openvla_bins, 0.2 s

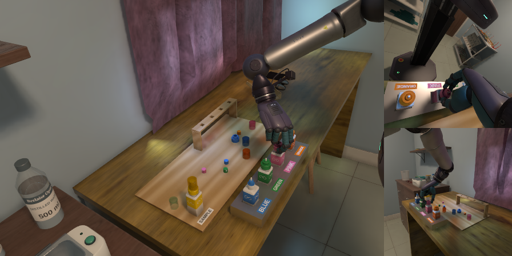R 257 50 865, 9 84 54, 35 48 -80, 19, tips 15 28 124, 24 62 125, 6 62 125, -10 43 56, -22 42 51. Base. Camera 635, -9 -84 -54

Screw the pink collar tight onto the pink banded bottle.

128 128 128 134 174 157 12 128 128 128 128 128 128 128 128 128 128 128 128 128 128 128 128 128 128
